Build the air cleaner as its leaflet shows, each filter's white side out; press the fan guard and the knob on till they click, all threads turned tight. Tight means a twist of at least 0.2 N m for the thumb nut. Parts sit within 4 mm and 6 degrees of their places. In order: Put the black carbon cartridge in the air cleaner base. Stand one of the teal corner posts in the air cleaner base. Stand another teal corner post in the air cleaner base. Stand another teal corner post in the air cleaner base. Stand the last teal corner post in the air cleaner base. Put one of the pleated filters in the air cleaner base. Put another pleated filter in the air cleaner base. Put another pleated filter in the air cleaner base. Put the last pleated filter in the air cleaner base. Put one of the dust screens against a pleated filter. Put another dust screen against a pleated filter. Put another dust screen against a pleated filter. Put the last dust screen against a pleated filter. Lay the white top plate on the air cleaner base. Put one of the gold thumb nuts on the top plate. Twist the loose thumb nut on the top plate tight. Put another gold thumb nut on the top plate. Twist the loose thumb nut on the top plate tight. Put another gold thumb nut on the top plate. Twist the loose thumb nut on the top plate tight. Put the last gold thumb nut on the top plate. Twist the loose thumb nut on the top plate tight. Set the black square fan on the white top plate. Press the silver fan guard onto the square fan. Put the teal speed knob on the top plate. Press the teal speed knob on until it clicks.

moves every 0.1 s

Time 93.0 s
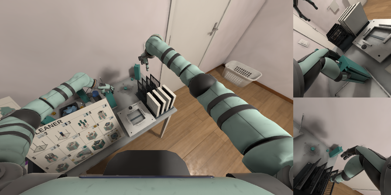C552 R497599394500600500460500592064t513501604i518577606m504578605e551564314 L433638366500600500416500446032t513483604i517439605m503438605e392581287 E500552

Lt499500500i500501500m500501500
Lt500501500i500499500m500499500
Lt500501500i500498500m500498500
Lt500501500i500498500m500498500
Lt500502500i500497500m500497500
Lt500509500i500492500m500492500
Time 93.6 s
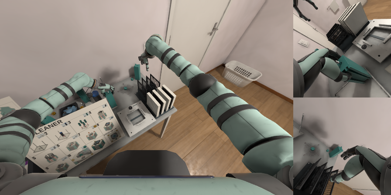C552 R497599394500600500460500592064t513501604i518577606m504578605e551564314 L433638366500600500416500446039t513487604i517435605m503435605e392581287 E500552

Lt500507500i500493500
hold
hold
Lm501500500
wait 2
Lt500499500
L501495499
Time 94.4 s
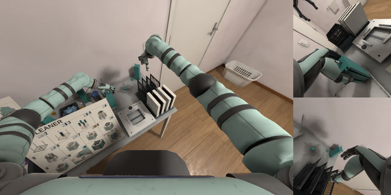C552 R497599394500600500460500592064t513501604i518577606m504578605e551564314 L433638366500600500416500446052t513493604i517429605m504429605e392581287 E500552

L501489499
L501479499
L501467499
L501460498
L501458498
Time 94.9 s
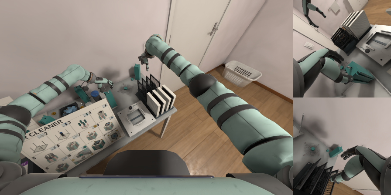C552 R497599394500600500460500592064t513501604i518577606m504578605e551564314 L433623366500600500416500446052t513493604i517429605m504429605e388574287 E500552

L500464499
L500476499
L501487499
L501494499
L501497499
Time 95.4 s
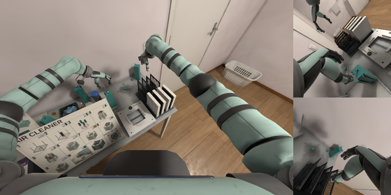C552 R497599394500600500460500592064t513501604i518577606m504578605e551564314 L432614366500600500416500446052t513493604i517429605m504429605e386569287 E500552

hold
hold
B502497498
B508489494
B516479489
B524469485
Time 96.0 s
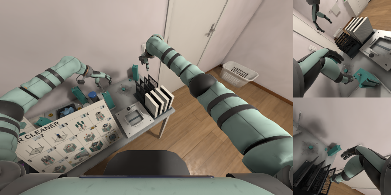C552 R498598395501600500460500592064t513501604i518577606m504578605e554564316 L434614367501600500416501446052t513493604i517429605m504429605e390569290 E500552

B529460480
B533454477
B535452476
B535453476
B532456478
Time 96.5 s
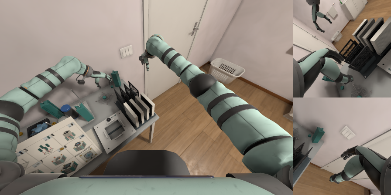C552 R497599394500600499460500592064t513501604i518577606m504578605e550564313 L432615365500600500416499446052t513493604i517429605m504429605e385569286 E500552

B527463482
B520472486
B512483491
B506492496
B510491495
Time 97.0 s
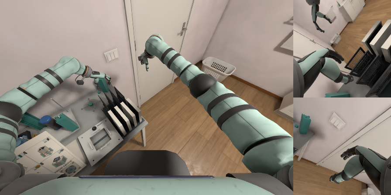C552 R496599393499600500460500592064t513501604i518577606m504578605e549564312 L432614365499600500416499446052t513493604i517429605m504429605e383569285 E500552

B519482490
B526475487
R512504508499500501500 B526475486
B520481489
B509491495
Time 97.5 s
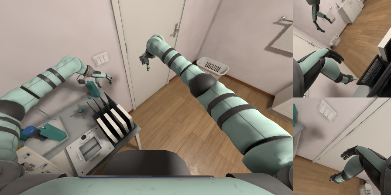C552 R498600394500600499460501592064t513501604i518577606m504578605e551564313 L433615366500600499416499446052t513493604i517429605m504429605e387569288 E500552

B502498499
B500500500
B501499500
B502498499
B503497498
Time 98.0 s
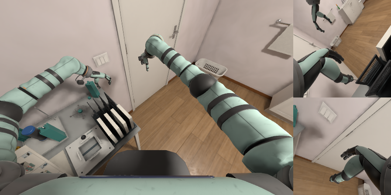C552 R498598394501600501460500592064t513501604i518577606m504578605e553564317 L433614367501600501416501446052t513493604i517429605m504429605e389569290 E500552

B504496498
B504496498
R497496495 B505496498
B505495497
B505495497
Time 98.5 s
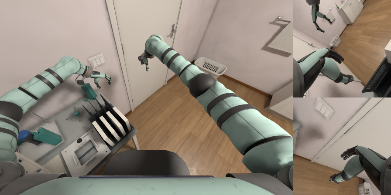C552 R497599394500600500460500592064t513501604i518577606m504578605e551564314 L432614366500600500416500446052t513493604i517429605m504429605e386569287 E500552

B506495497
B507494497
B507493496
B507493496
B507493496
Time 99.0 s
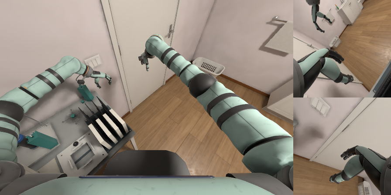C552 R497599394500600500460500592064t513501604i518577606m504578605e550564313 L433615366500600500416500446052t513493604i517429605m504429605e386569287 E500552

B508492496
B508492496
B507493496
B507493496
B508493496
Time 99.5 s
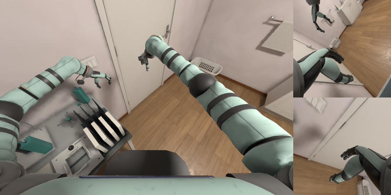C552 R497599394500600500460500592064t513501604i518577606m504578605e550564314 L433615366500600500416500446052t513493604i517429605m504429605e386569287 E500552

B508493496
B507493496
B507493496
B507493497
R502498498 B506494497
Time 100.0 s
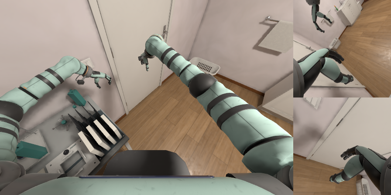C552 R497599394500600500460500592064t513501604i518577606m504578605e550564314 L433615366500600500416500446052t513493604i517429605m504429605e386569287 E500552

B506495497
B506495497
B505495497
B504496498
B504496498
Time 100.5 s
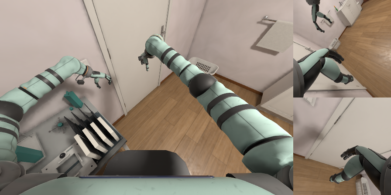C552 R497599394500600500460500592064t513501604i518577606m504578605e550564313 L432615366500600500416500446052t513493604i517429605m504429605e386569287 E500552

B503496498
B503497499
B502498499
hold
B501500499
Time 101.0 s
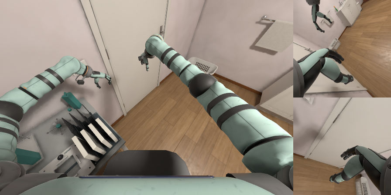C552 R497599394500600500460500592064t513501604i518577606m504578605e550564313 L432615366500600500416500446052t513493604i517429605m504429605e386569287 E500552

hold
hold
hold
hold
hold
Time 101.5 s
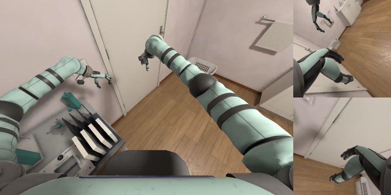C552 R497599394500600500460500592064t513501604i518577606m504578605e550564314 L433615366500600500416500446052t513493604i517429605m504429605e386569287 E500552

hold
hold
hold
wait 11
L501490499
L501481499
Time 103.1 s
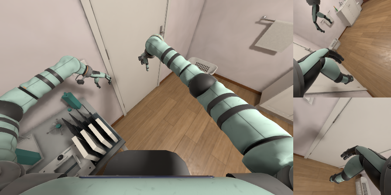C552 R497599394500600500460500592064t513501604i518577606m504578605e550564314 L433614366500600500416500446052t513493604i517429605m504429605e386568287 E500552

L501478498
L502480498
L501487499
hold
L501498499
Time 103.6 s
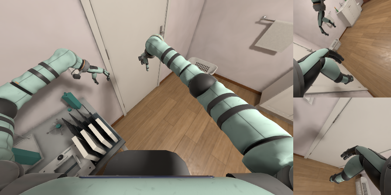C552 R497599394500600500460500592064t513501604i518577606m504578605e550564314 L432606366500600500416500446052t513493604i517429605m504429605e385565288 E500552

hold
B499501500
B493506499
B482515498
B471524496
B463530495
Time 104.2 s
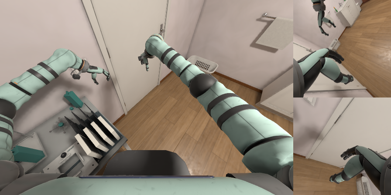C552 R496600393499600499460501592064t513501604i518577606m504578605e547564308 L432606364499600499416499446052t513493604i517429605m504429605e381564282 E500552

B460532495
B462531496
B469525497
B481516498
hold
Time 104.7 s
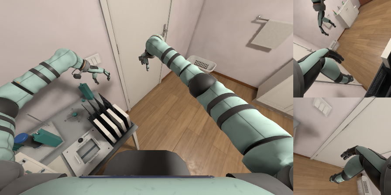C551 R498598395501600501460500592064t513501604i518577606m504578605e553564317 L434605367501600501416501446052t513493604i517429605m504429605e388565292 E500552

hold
hold
hold
hold
hold
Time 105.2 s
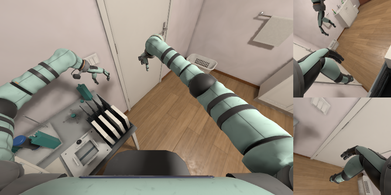C552 R496599393500600499460501592064t513501604i518577606m504578605e549564312 L432606365500600500416499446052t513493604i517429605m504429605e384564286 E500552

hold
hold
hold
hold
R501499498 L501499499
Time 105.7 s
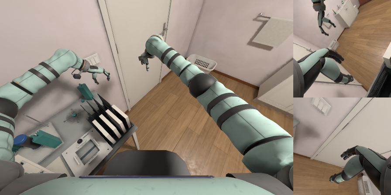C552 R497599394500600500460500592064t513501604i518577606m504578605e550564314 L433606366500600500416500446052t513493604i517429605m504429605e385565288 E500552

R500504497e496509500 L500504497e501509501
R500512497e495521500 L500513497e501519502
R501521497e495530500 L500521498e501527503
R501526499e495531500 L501524500e502528503
R501523500e496527501 L502522500e501525503
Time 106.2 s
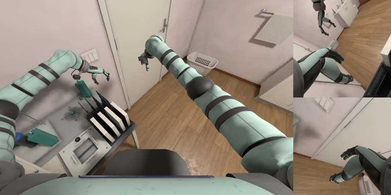C553 R497600393500600500460500592064t513501604i518577606m504578605e549569312 L432607365500600500416500446052t513493604i517429605m504429605e385568287 E500552

R502519499500500500500e498525502 L502518499e500522503
R502516498e498525502 L501516498e499521503
R501515497e497526502 L501515498500500500500e499521503
R500512497e497525502 L501513498e498519503
R501506498e496521503 L501507499e498514503
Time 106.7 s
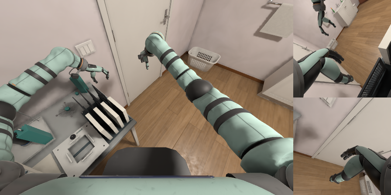C554 R497600389500600500460500592064t513501604i518577606m504578605e548573309 L433607361500600500416500446052t513493604i517429605m504429605e384568283 E500552

Re496510501 L501500499e499507502
hold
hold
hold
R501499498
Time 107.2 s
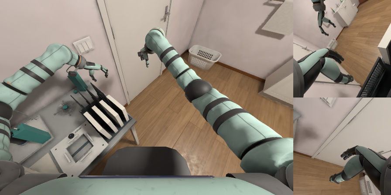C555 R497597388500600500460500592064t513501604i518577606m504578605e548572308 L433604359500600500416500446052t513493604i517429605m504429605e383566282 E500552

L499499500500499500500t499502500i500498500m500498500
L494499502500496500500
L486499504500492500500
L477499507500487500500t500501500
L470499509500483500500
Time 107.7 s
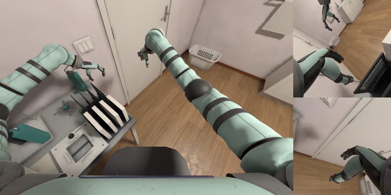C555 R497597388500600500460500592064t513501604i518577606m504578605e548572308 L428604361500600500421500439055t512494604i517427605m504427605e382565280 E500552

L467499510501482500500
L467499510501482501500
L466499511500481501500
L467499511500481500500
L467499510500481500500
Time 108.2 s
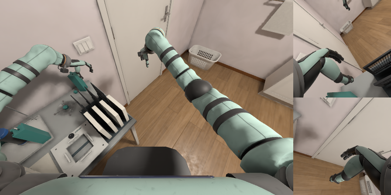C555 R497597388500600500460500592064t513501604i518577606m504578605e548572308 L407605368501600500450500413055t513495604i517427605m504427605e379562278 E500552

L466499510500481501500
L467498511501482501500
L467498511501482501500
L467498511500481501500
L468499510500481501500
